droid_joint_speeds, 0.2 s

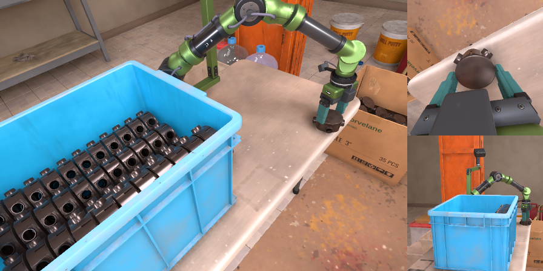R joints -34 47 6 75 -24 68 39, 412 320 50, 0 0 -100, -28 -96 0, 79. Camera 602 -388 613, -56 45 -70, 70 71 -10

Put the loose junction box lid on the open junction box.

[0.00, 0.00, 0.00, 0.00, 0.00, 0.00, 0.00, 0.00]
